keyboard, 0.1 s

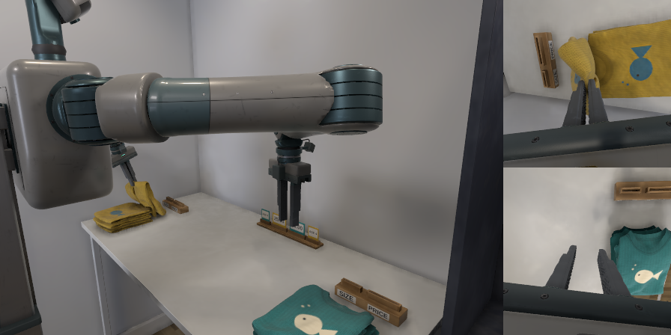R 96 343 849, 0 100 0, 53 0 -85, 40. L -571 401 1486, 22 95 23, -64 32 -70, 6. Base. Camera 582, 0 22 98, 100 2 0

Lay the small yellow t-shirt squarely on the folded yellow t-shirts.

L> a3 f4 s4 x1
